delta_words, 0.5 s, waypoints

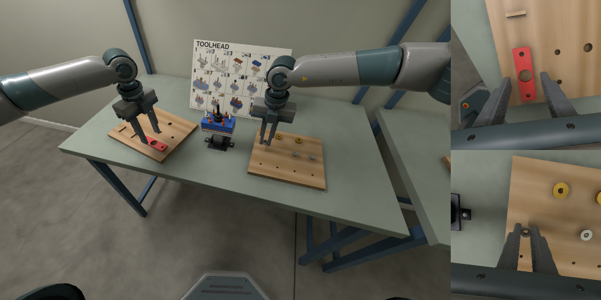R 149 488 465, -1 100 0, 96 1 -27, 17. L -279 476 483, 0 100 0, 49 0 87, 52. Base. Head 2 49. Camera 1400, 0 76 65, 100 0 0

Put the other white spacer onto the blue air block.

R left 37 up 111 away 10 tipaway 0 close 17 L right 0
